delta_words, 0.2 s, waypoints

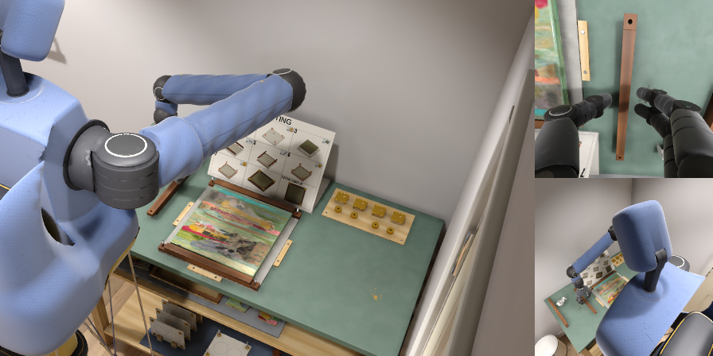R -268 1485 1520, 0 100 -1, -91 0 42, 38, tips 0 -31 176, 15 30 178, -15 29 178. Base. Camera 1571, 3 70 72, 100 -5 0

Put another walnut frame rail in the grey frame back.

R right 13 down 12 away 31 tipaway 0 open 1t500499500i500500500m500500500
